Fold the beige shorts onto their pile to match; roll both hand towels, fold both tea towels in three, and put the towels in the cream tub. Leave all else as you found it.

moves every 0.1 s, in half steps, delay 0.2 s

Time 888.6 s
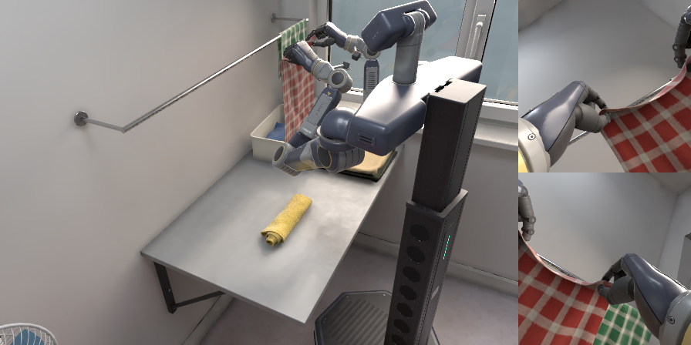C534 R537622652411534530468406511000t516541623i517554624m507545563r490543556l478542551e590702613 L513622611431534563525594477000t516459622i517446624m507455562r490457556l478458551e510689548

hold
hold
hold
hold
hold
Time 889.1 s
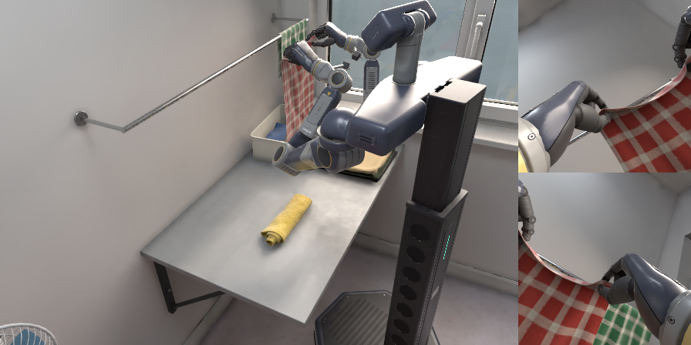C534 R537622652411534530468406511000t516541623i517554624m507545563r490543556l478542551e590702613 L513622611431534563525594477000t516459622i517446624m507455562r490457556l478458551e510689548

hold
hold
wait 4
B502495500
B505485500
B508473499
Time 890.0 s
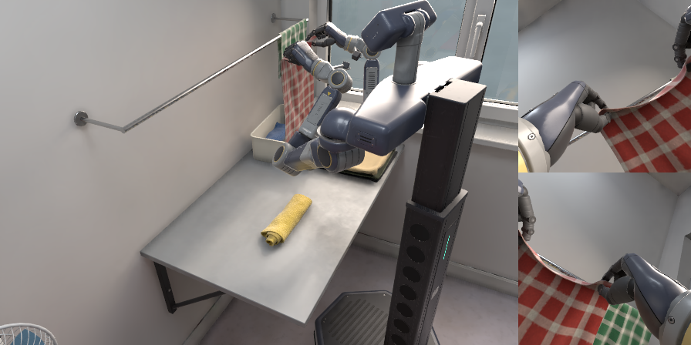C534 R537622652411534530468406511000t516541623i517554624m507545563r490543556l478542551e590702613 L513622611431534563525594477000t516459622i517446624m507455562r490457556l478458551e510689548

B511462499
B515453499
B517447498
B517444498
B517444499
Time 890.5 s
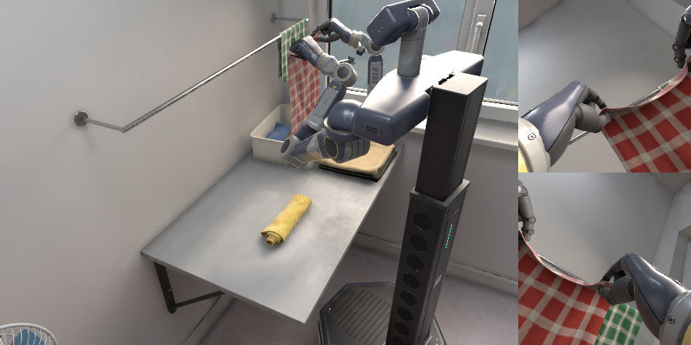C534 R545622667411534530468406511000t516541623i517554624m507545563r490543556l478542551e598702629 L521622626431534564525594477000t516459622i517446624m507455562r490457556l478458551e518689564

B517447499
B515452499
B512460499
B510469499
B506480499
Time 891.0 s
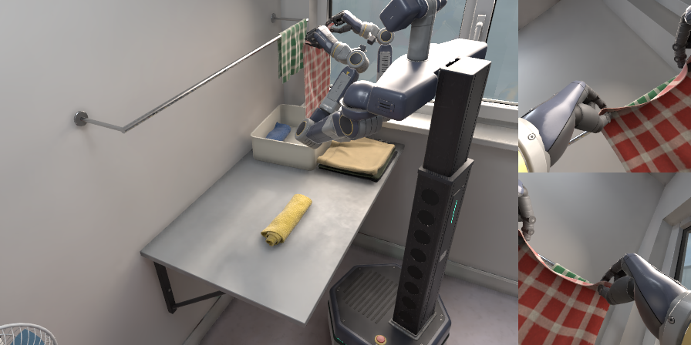C534 R561622696411534530468406511000t516541623i517554624m507545563r490543556l478542551e613702657 L537622655431534564525594476000t516459622i517446624m507455562r490457556l478458551e533689592

hold
hold
hold
hold
L506500506500500500500
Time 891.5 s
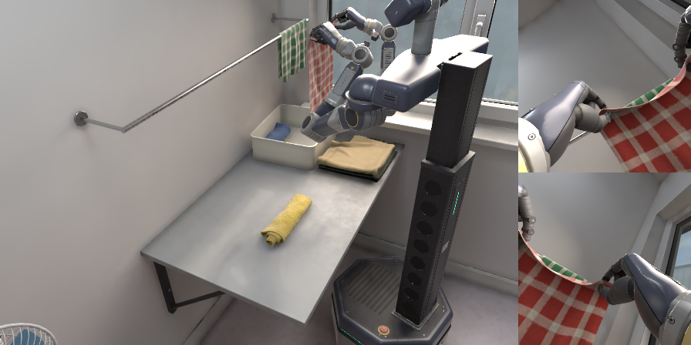C534 R566622704411534530468406511000t516541623i517554624m507545563r490543556l478542551e618702665 L541622663431534564525594476000t516459622i517446624m507455562r490457556l478458551e538689600

hold
hold
hold
hold
hold
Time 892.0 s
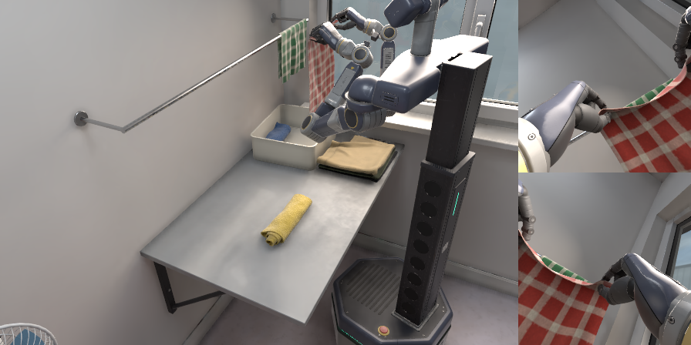C534 R566622705411534530468406511000t516541623i517554624m507545563r490543556l478542551e618702665 L541622664431534564525594476000t516459622i517446624m507455562r490457556l478458551e538689601

hold
hold
hold
hold
hold
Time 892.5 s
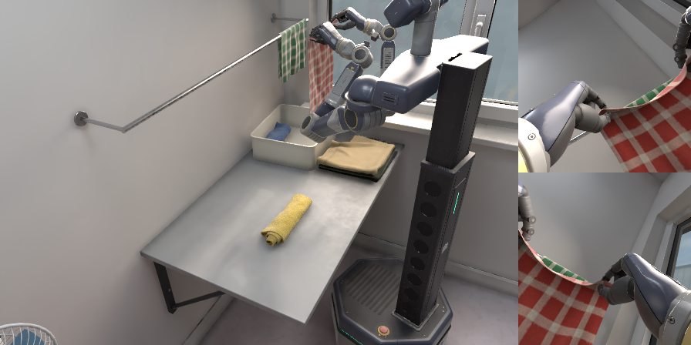C534 R566622704411534530468406511000t516541623i517554624m507545563r490543556l478542551e618702665 L541622663431534564525594477000t516459622i517446624m507455562r490457556l478458551e538689600

hold
hold
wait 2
R500500496 L500502496
R493514492499496498500 L498514489499496498500
R486530487499494494500 L499528482498494497500
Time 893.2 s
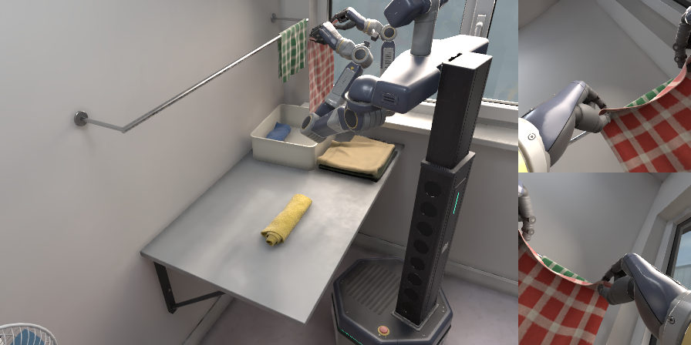C534 R566622704411534530468406511000t516541623i517554624m507545563r490543556l478542551e618702665 L541622663431534564525594477000t516459622i517446624m507455562r490457556l478458551e538689600

R483538487499494494500 L499536482497494495500
R486538487499492494500 L497538483495492496500
R490538490499492494500 L501540486495492496500
R493540492499494494500 L503542489497492495500
R497542495499496494500 L505542493497496495500
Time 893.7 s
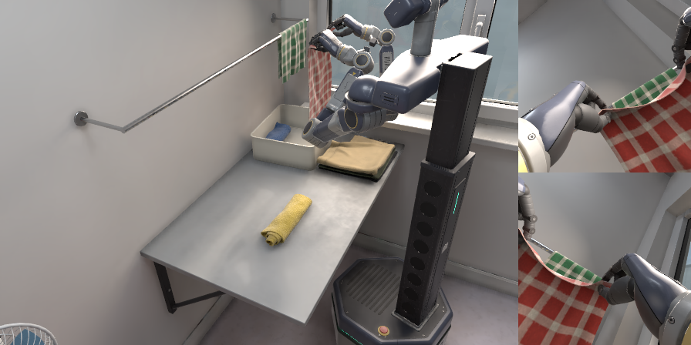C534 R562630702411538525464407510000t516541623i517554624m507545563r490543556l478542551e619706661 L541630660429538560529593476000t516459622i517446624m507455562r490457556l478458551e539693598

R501544497498498492500 L506544494494498494500
R502544496498500492500 L503544494494500494500
R501546495498500492500 L503546494494500494500e501522478
R503546494499500494500 L505548493496500493500e500522477
R504548495500500493500 L506548494496500493500
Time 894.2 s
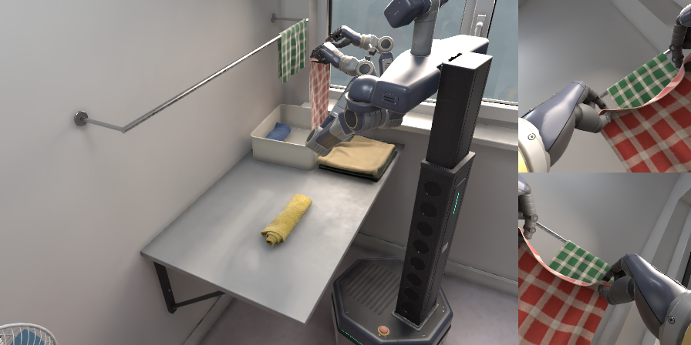C534 R562643701413544522457410511000t516541623i517554624m507545563r490543556l478542551e623711655 L542643659429544555535590473000t516459622i517446624m507455562r490457556l478458551e542700593

R506550494498500492500 L504548495495500496500
R508550493498498492500 L504550495495500496500
R508552493498500492500 L507554496496500493500
R508550493499500494500 L507550496496500493500
R506530494500500496500 L502530496
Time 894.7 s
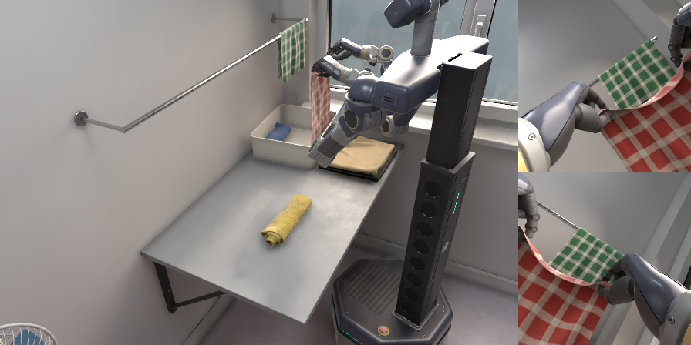C534 R563657701416550521451414512000t516541623i517554624m507545563r490543556l478542551e628717647 L543657658432550553539587469000t516458622i517446624m507455562r490457556l478458551e544707585

hold
hold
hold
hold
hold
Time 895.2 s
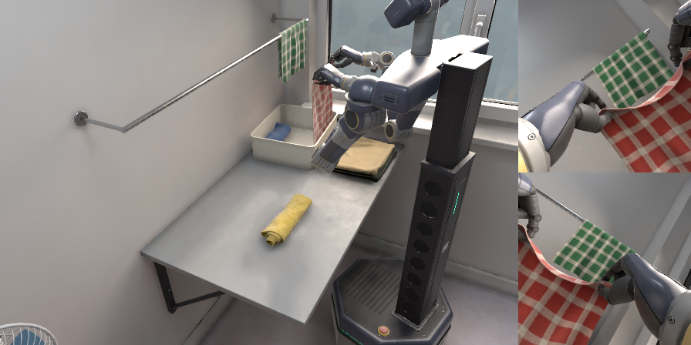C534 R564664700418553521448415513000t516541623i517554624m507545563r490543556l478542551e630719642 L544664658433553553542585467000t516458622i517446624m507455562r490457556l478458551e545710581

L502498496
R501496497
hold
hold
hold
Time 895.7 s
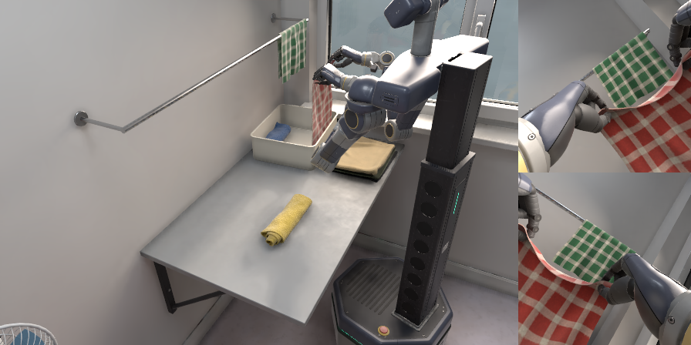C534 R564664700418553521448415513000t516541623i517554624m507545563r490543556l478542551e630719643 L544664658434553553542585467000t516458622i517446624m507455562r490457556l478458551e545710581

hold
hold
hold
hold
hold
hold
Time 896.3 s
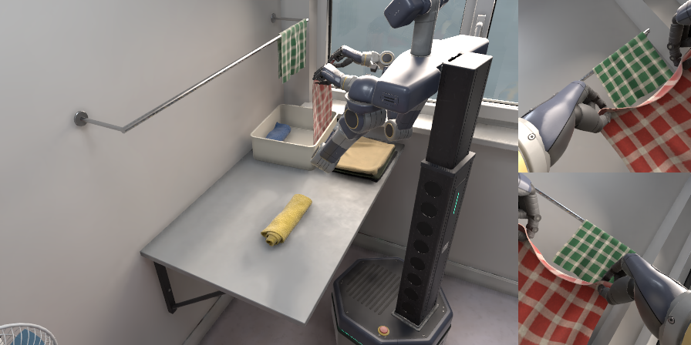C534 R564664700418553521448415513000t516541623i517554624m507545563r490543556l478542551e630719643 L544664658433553553542585467000t516458622i517446624m507455562r490457556l478458551e545710581

hold
hold
hold
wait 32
R492510502 L491508501499500498500
R482520506499500498500 L481518507498500497500
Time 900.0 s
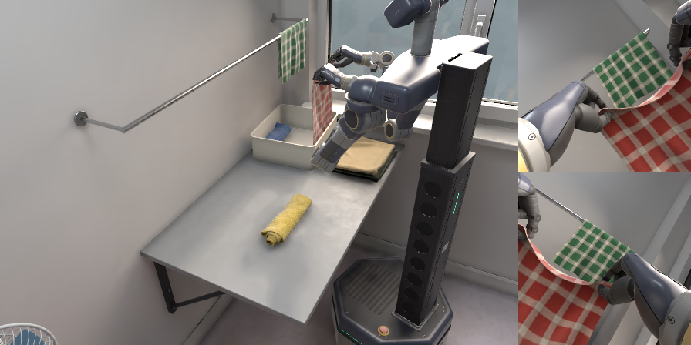C534 R564664700418553521448415513000t516541623i517554624m507545563r490543556l478542551e630719643 L544664658434553553542585467000t515458622i517446624m507455562r490457556l478458551e545710581

R474526508500500496500 L474526511498500497500
R469530511499500494500 L472530512498500497500
R465536516499500494500 L466536513495500496500
R462540518499500494500 L461542516495500496500
R457544518499500494500 L457546518497500495500
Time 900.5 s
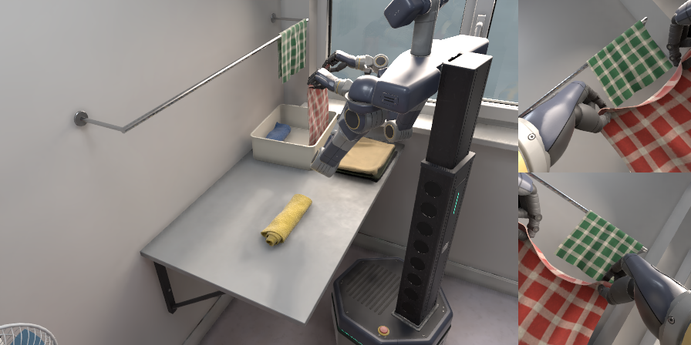C534 R558671703420556520445417514000t516542623i517554624m507545563r490543556l478542551e630719642 L538671661435556551544583465000t515458622i517446624m507455562r490457556l478458551e545712577

R457546518499500494500 L455546519497500495500e490506475
R459546517499502494500 L460544519497500495500
R463542517499502494500 L463542517497500495500
R467540515499502494500 L465542516497498495500
R467538515499502494500 L467540515497498495500
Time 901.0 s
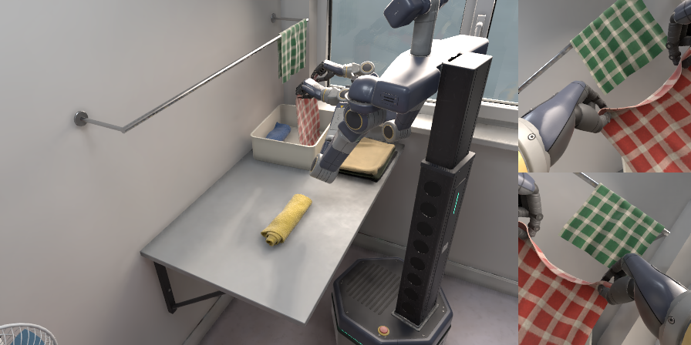C534 R547684709424562519440421515000t516542623i517554624m507545563r490543556l478542551e628719642 L526684666438561549548579462000t515458622i517446624m507455562r490457556l478458551e543715570

R467538515500502493500 L469538514497500495500
R469538514499502494500 L469538514494500494500
R472536512499502494500 L470538513494498494500
R475532510499500494500 L474532511497498495500
R486520504 L487518505
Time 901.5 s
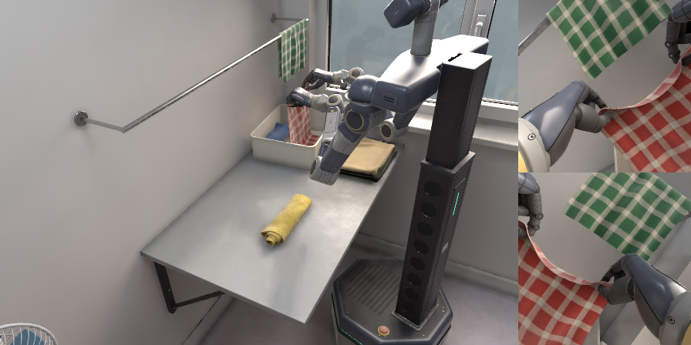C534 R537696713428567519436425517000t516542623i517554624m507545563r490543556l478542551e626718643 L517696671441567545553574459000t515458622i517446624m507455562r490457556l478458551e543716568

L497504499
R501498497
hold
hold
hold
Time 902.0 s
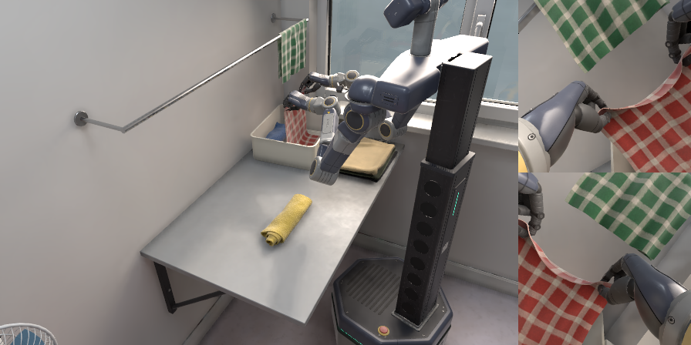C534 R535699715429568519434427518000t516542623i517554624m507545563r490543556l478542551e624717644 L514699672442568544555573459000t515458622i517446624m507455562r490457556l478458551e542716567

hold
hold
hold
hold
hold
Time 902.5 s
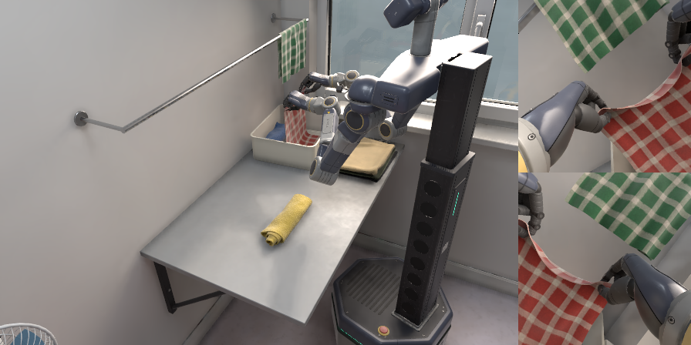C534 R535699715429568519434427518000t516542623i517554624m507545563r490543556l478542551e624717644 L514699672442568544555573459000t515458622i517446624m507455562r490457556l478458551e542716567

hold
hold
hold
hold
hold
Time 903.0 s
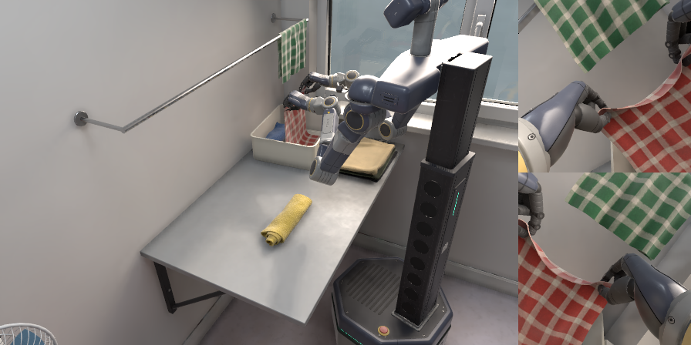C534 R535699715429568519434427518000t516542623i517554624m507545563r490543556l478542551e624717644 L514699672442568544555573459000t515458622i517446624m507455562r490457556l478458551e542715567

hold
hold
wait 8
R509476495501500502500 L508478493502502503500
R516456491503498505500 L513456490503502505500
R517450490502498508500 L517452490505502504500
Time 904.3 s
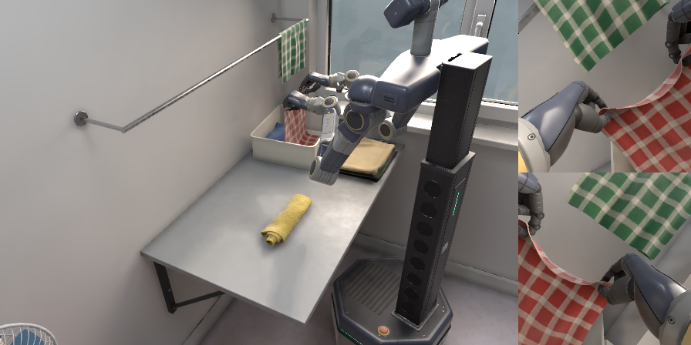C534 R535699715429568519434427518000t516542623i517554624m507545563r490543556l478542551e624717644 L514699672442568544555573459000t515458622i517446624m507455562r490457556l478458551e542715567

R516454491501498506500 L517456490505502504500
R516458491500498504500 L516458491503502505500e488490511
R516460491500500504500 L513460490503500505500
R514462492503500505500 L513462490
R513466490503500505500 L516466491502500503500
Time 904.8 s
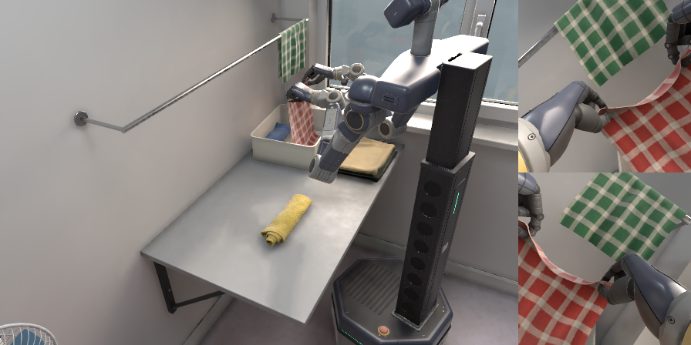C534 R539687713425564518438423516000t516541623i517554624m507545563r490543556l478542551e624716645 L518687670440564547550577460000t515458622i517446624m507455562r490457556l478458551e541714570

R516468491500500504500 L516468491505500504500
R514472492500500504500 L513472490
R508482493 L508482493501500502500
L502494496501500502500
hold
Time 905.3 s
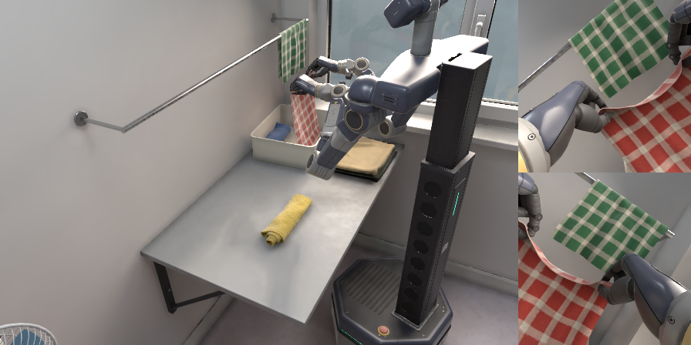C534 R542678711423560519442420515000t516541623i517554624m507545563r490543556l478542551e624716646 L522678668438561549548579463000t515458622i517446624m507455562r490457556l478458551e540712573

hold
hold
hold
hold
hold
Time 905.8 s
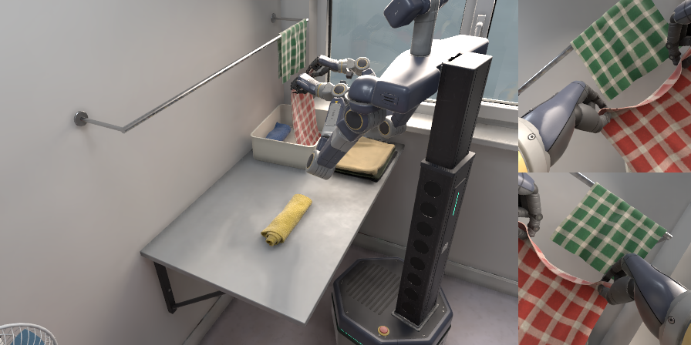C534 R542678711422560519442420515000t516541623i517554624m507545563r490543556l478542551e624716646 L522678668437560549547580463000t515458622i517446624m507455562r490457556l478458551e540712573

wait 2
R499502498 L497502499
R487516505501500497500 L485516506499500498500
R472530512499500494500 L472530512497498495500
R470536513499502494500 L472536512494498494500
R475536510499502494500 L475538510495500496500
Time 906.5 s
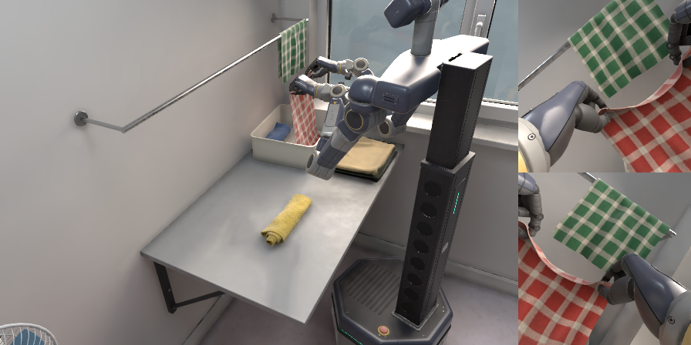C534 R540680712423561519440421515000t516541623i517554624m507545563r490543556l478542551e624716646 L520680669438561549548579462000t515458622i517446624m507455562r490457556l478458551e540713572

R484534505499502494500 L483536507497500495500
R489532502499502494500 L490534503497498495500
R493536500499500494500 L496534500497498495500
R497536499498500492500 L497534499496500493500
R505534497496502489500 L502534496492500491500
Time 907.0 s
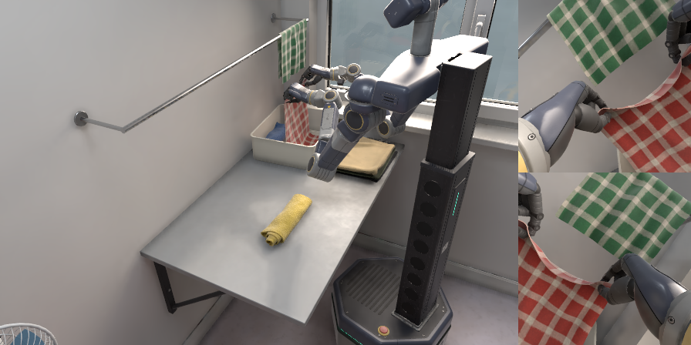C534 R535691714428566519436425517000t516542623i517554624m507545563r490543556l478542551e623716646 L514691672440566545553575460000t515458622i517446624m507455562r490457556l478458551e541714570

R512532493495502484500 L512534493490500487500
R522532487494502482500 L523532489491498484500
R531530482494502482500 L531530482491498484500e504502502
R536530479494500482500 L536530479488500484500e504502500
R538532478493500481500 L539532480488500484500
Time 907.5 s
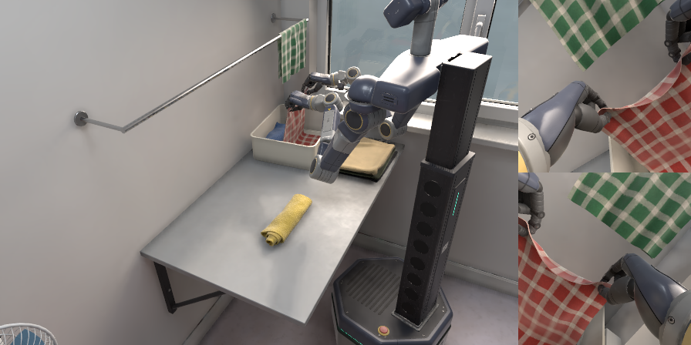C534 R538701713437576517427435521000t516542623i517554624m507545563r490543556l478542551e625717645 L518701670448576539562565455000t515458622i517446624m507455562r490457556l478458551e543715569

R538532478493500481500 L541534479488498484500
R537534481493500481500 L539534480489498485500
R536534482493500481500 L534534483491500484500
R533534481492502482500 L531534482490500483500
R531534482493502483500 L531534482490498483500
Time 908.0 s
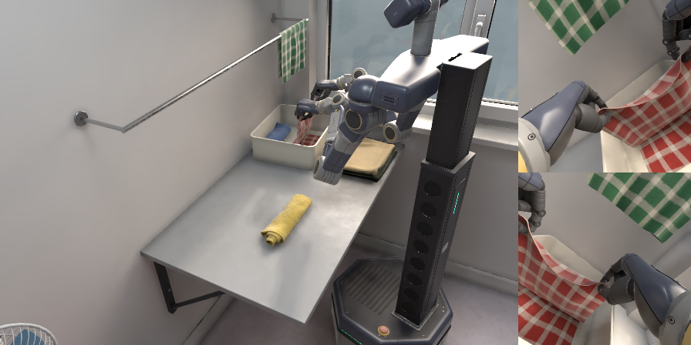C534 R549711708452587512417450525000t516542623i517554624m507545563r490543556l478542551e629719641 L529711665460587531570550450000t515458622i517446624m507455562r490457556l478458551e546716569

R529536483494500482500 L532536484490498483500
R529536483493500481500 L532538484488500484500
R529532483493500483500 L528534484489500485500
R518520487496500489500 L517520490494500490500
L506506494
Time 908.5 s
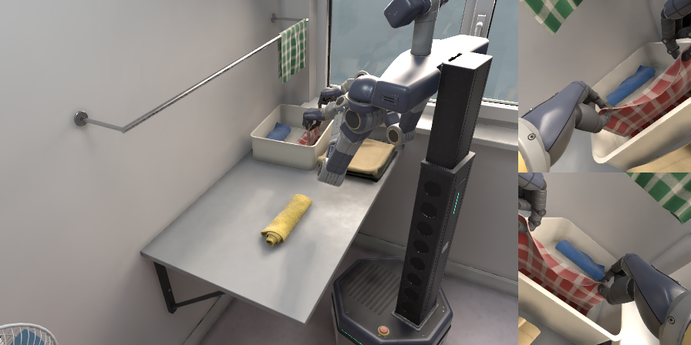C534 R559722703468594507410467529000t516542623i517554624m507545563r490543556l478542551e632721638 L538722660475594521578533446000t515458622i517446624m507455562r490457556l478458551e549718568

hold
hold
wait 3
L500498500
hold
hold
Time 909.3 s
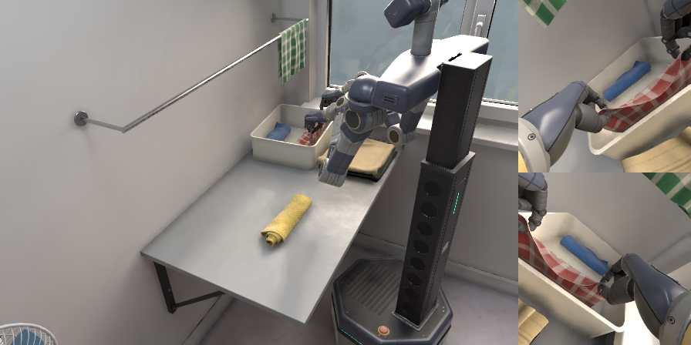C534 R560724702471596506409471529000t516542623i517554624m507545563r490543556l478542551e633721637 L540724660478596520579529446000t515458622i517446624m507455562r490457556l478458551e550718568

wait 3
R510508494498500497500 L508508493498500497500
R517516490499500494500 L517516490497500495500
R516520491498500492500 L516518491496500493500
R509520495497500490500 L509520495493500492500
R498522501497500490500 L498524501495500491500
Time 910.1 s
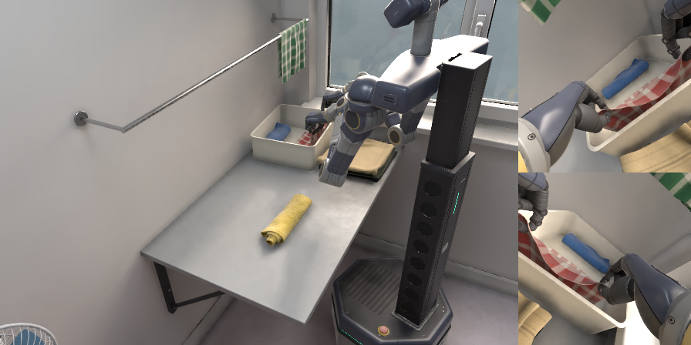C534 R562726701473596505408473529000t516542623i517554624m507545563r490543556l478542551e633721636 L541726659480596519579527445000t515458622i517446624m507455562r490457556l478458551e551718567

R487524505497500490500 L487524505495500491500
R480524509496500489500 L480524509494500490500
R475526512497500490500 L475526512494500490500
R470532515497500490500 L470532515495500491500
R466536517498500492500 L466536517496500493500
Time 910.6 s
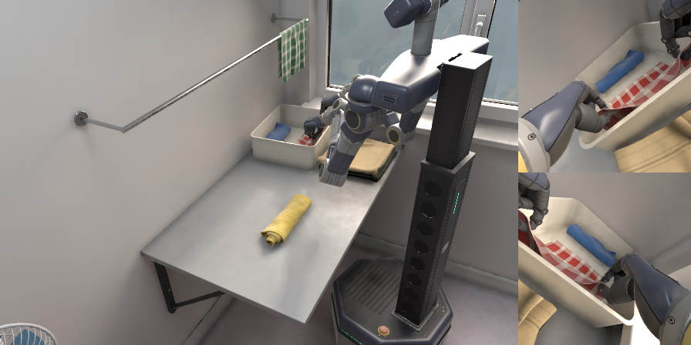C534 R561732702483598501406483530000t516542623i517554624m507545563r490543556l478542551e632720638 L540732660488598513581517444000t515458622i517446624m507455562r490457556l478458551e550718568

R464538518498500492500 L464538518496500493500
R463538517498498492500 L464538518496502493500
R467536515 L468536516
R471532514501500497500 L470534513499500498500
R475528512 L474530511
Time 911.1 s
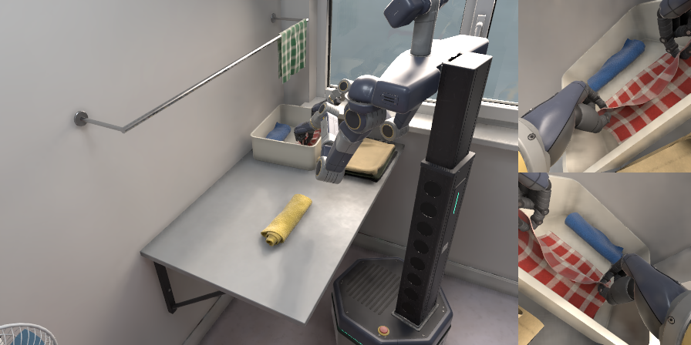C534 R552743707491600497405492529000t516542623i517554624m507545563r490543556l478542551e626717645 L531743665496600508582508443000t515458622i517446624m507455562r490457556l478458551e548716570

R475528510 L475528512
R477526509 L477526511501500497500e486492508
R480522509 L481522507
R489512504502500499500 L488512503
hold
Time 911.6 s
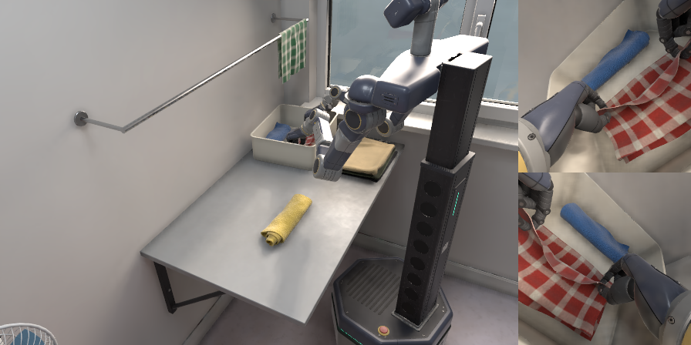C534 R544752711493600497405494529000t516542623i517554624m507545563r490543556l478542551e622714649 L524752669498600507582506443000t515458622i517446624m507455562r490457556l478458551e545715572

hold
hold
hold
hold
R500498500
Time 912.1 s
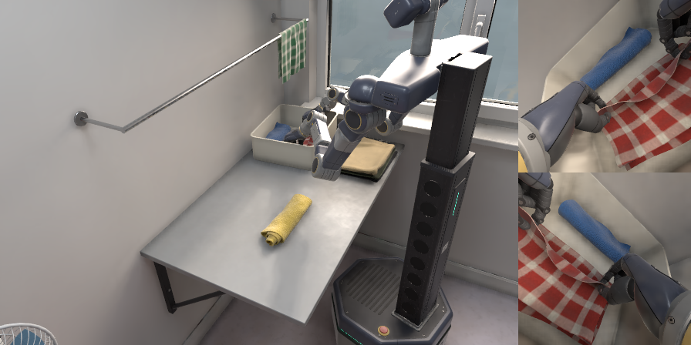C534 R543754712493600498405494529000t516542623i517554624m507545563r490543556l478542551e621714649 L522754670498600507582506443000t515458622i517446624m507455562r490457556l478458551e545715572

R500498500
hold
hold
R500500500499500498500t500507498i501491497 L500500500499500498500t501494498i501507497
R499500498498500497500t500500499i500498499m500498503r500498504l500500502 Lt501495499i501506498
R499500498t500493501i499505501m499499507r500497508l501497505 L499500498497500499500t501499500i501503499m500500502r500501502l500501501
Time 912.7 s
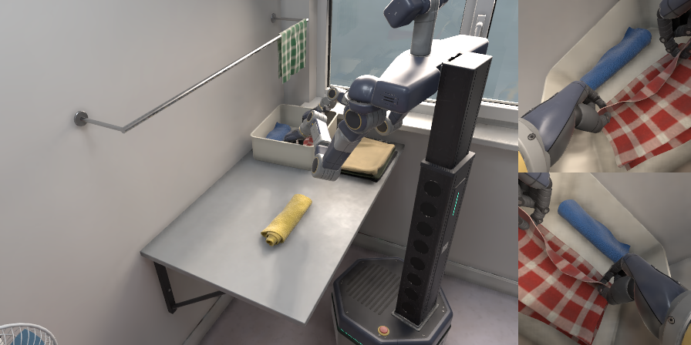C534 R542754712493600498405494529000t516542623i517554624m507545563r490543556l478542551e621714649 L522754670498600507582506443000t515458622i517446624m507455562r490457556l478458551e545715572

R497500499t500490502i499508501r500498506l501497507 L497500499t500506502i499496501m500501507r500501503l501501503
R496500500t499487502i498511501m500500504 L496500500t500512502i499491501m500503508r500502508l501502507
R496498500t499493501i499506500m500500502r500500502l500500504 L496500500m499501508r500501505l501501504
R496498500t500494500i500506500m500500502r500500502 L494498501t500511501i499490501
R494498501i500503500m500500502r500500502 L492498502t500505500i499496500m500499503r500500502l500500502
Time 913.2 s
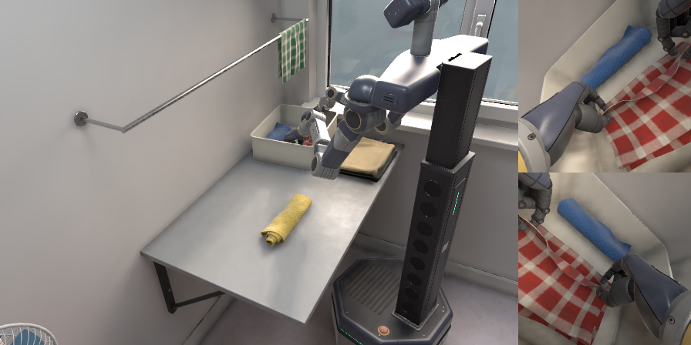C534 R542754713495600497404496529006t515532624i516562625m506543570r490540563l479539558e620713651 L521754670499600506582504443000t515463624i516442625m507457568r490459560l479460554e544714573

R492498502t500494500i500506500m500500502r500500502 L490498503t500507500i500493500m500500502
R490498503m500500502 L490498503i500495500r500500502
R487498505m500500502 L489500504r500500502l500500501
R483498507501500502500 L484500505503500501500
R480498509502500503500 L479498508
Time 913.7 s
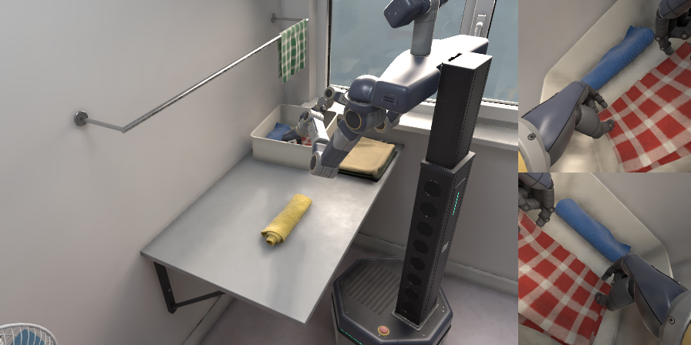C534 R540754714495600497404496529018t515524624i515570625m506543573r490540566l478539560e618711652 L519754671499600506582504443017t515475624i516430625m506457574r490460565l478460558e543713574

R478498510 L475498510501500502500l501501501
R475496512 L475496512502500503500
R475498512501500502500 L477498511
R480498509502500503500 L478498510
R485494506502502503500 L483496507502500503500t500501500
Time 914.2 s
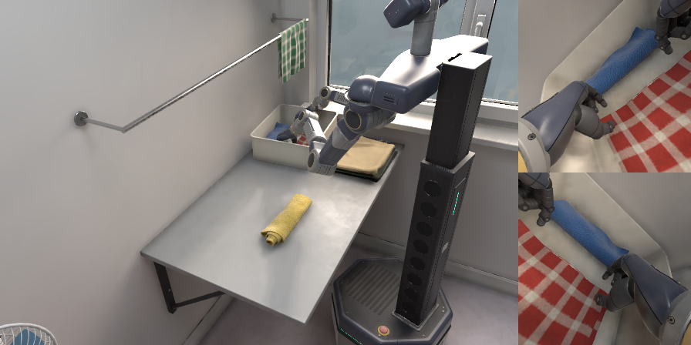C534 R533754717493600497405494529019t515523624i515571625m506543574r490540566l478539560e614707656 L513754674497600507582506443019t515477624i515429625m506457574r490460566l479461560e541711576

R490486503501502506500 L490486503505500504500
R493476504502500508500t501499500i500501500 L495474503506500506500i500499500
R497466502503500510500 L497466502505498509500t500501500
R500456500503500510500t500498500i499502500 L498458501505498509500t500501500i499498500
R505454497503500510500i500501500 L503454498507500508500
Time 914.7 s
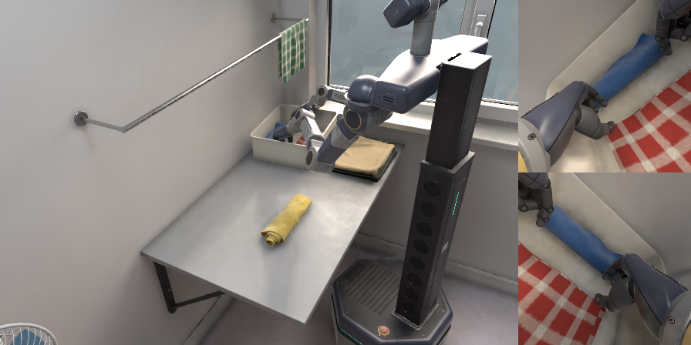C534 R529752719489599499405490530020t515523624i515571625m506543574r490540566l478539560e612705657 L508751677494599510581510443020t515478624i515429625m506457574r490460566l479461560e540710577

R509454495503500510500t500498500i500501500 L508454493507500508500t500502500
R514450492503500510500t500499500 L513452490506500510500i500499500
R519446489503500510500t500498500i500502500 L519448489506500510500t500502500i500499500
R525444488503502510500t500499500 L525444488505500509500i500499500e498500497
R529442486504502511500t500498500 L529442486505500509500t500502500i500498500e497500499
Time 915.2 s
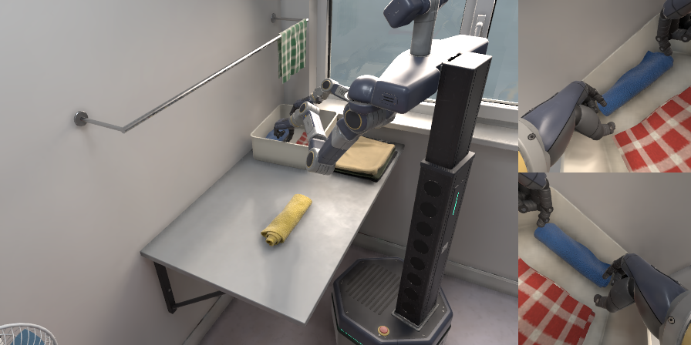C534 R530739719479598502407480529023t515520624i515573625m506543574r490540566l478539560e615708655 L509739677486598515580521444023t515479624i515427625m506457574r490460566l479461560e541711576

R534438483504500511500t500499500 L533438481506498510500e502502499
R535440480503500510500 L536440482505498509500i500499500
R521462488 L523462489503500505500
R507488496
L499500498
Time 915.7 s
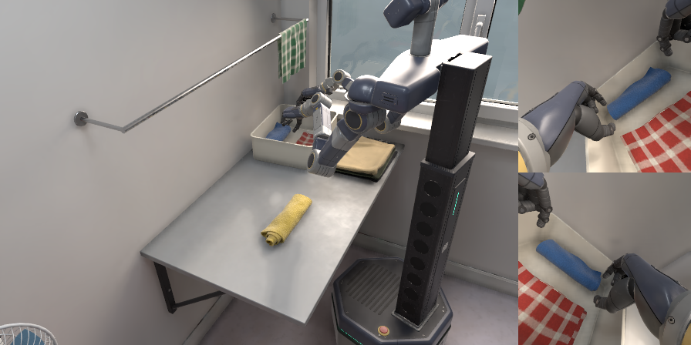C534 R538723715469595506410469529025t515519624i515575625m506543574r490540566l478539560e620713650 L517723673477595521579531447026t515482624i515425625m506457574r490460566l479461560e541712575

R499500498
R502496496501500502500t500499500i500501500 L501496497501500502500i500499500
R513478495505500513500 L510478497509502511500
R522460494511502526500t500498500i500502500 L516460495515504521500t500502500
R526452492513504530500 L518452494518504527500i500499500
